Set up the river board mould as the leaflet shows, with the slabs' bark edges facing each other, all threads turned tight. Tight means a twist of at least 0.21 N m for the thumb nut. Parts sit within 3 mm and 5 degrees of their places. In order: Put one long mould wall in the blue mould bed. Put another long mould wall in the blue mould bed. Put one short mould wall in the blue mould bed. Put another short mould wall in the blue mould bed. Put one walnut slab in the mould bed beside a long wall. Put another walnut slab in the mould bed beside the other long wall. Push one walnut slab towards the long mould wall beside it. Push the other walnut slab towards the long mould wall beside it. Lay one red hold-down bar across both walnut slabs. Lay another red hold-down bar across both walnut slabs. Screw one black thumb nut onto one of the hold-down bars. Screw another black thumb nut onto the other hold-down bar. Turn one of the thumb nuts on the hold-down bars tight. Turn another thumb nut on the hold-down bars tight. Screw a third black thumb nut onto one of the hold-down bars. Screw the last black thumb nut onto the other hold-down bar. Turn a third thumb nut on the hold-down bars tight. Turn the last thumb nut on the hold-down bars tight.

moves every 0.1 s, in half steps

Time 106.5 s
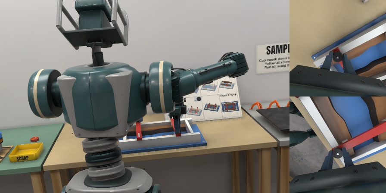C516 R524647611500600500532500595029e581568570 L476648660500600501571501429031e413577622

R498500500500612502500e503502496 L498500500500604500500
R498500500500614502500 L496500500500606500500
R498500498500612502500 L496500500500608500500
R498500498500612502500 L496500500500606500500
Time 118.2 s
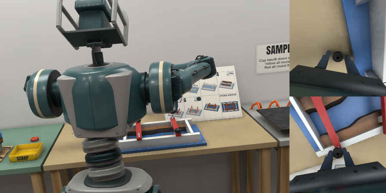C516 R522641662500600500401500511031e556573597 L435665629500600500589500455047e368580616

hold
hold
L498500500500500500460
L498500500500500500460
L500500500500500500460
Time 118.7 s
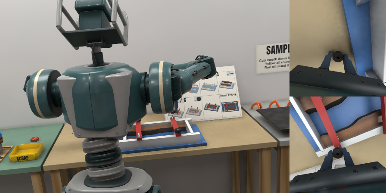C516 R522641662500600500401500511031e556573597 L435665629500600500589500455031e368580616

L500500500500500500465
hold
L500500500
L500484500
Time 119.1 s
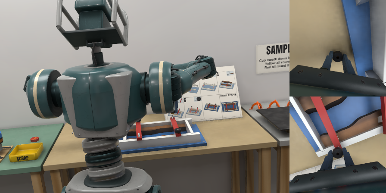C516 R522641662500600500401500511031e556573597 L435665629500600500589500455030e368580616

L500456500
R500500500 L502430500e492458499
L502416500
L511414495500492502500
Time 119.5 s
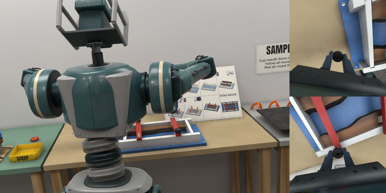C516 R522641662500600500401500511031e556573597 L436650629500600500590500456030e366573615

L531416486500480500500
L552438478500466500500
L569470468498454500500
L578492464498448502500
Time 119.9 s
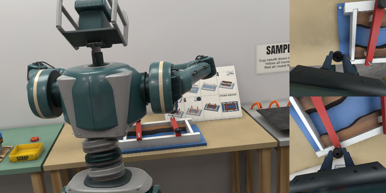C516 R522641662500600500401500511031e556573597 L447639623500600500598500482030e372567618

L582500464500446500500e583494524
L582500464500446500500
L580500464500446500500
L582500462500446500500
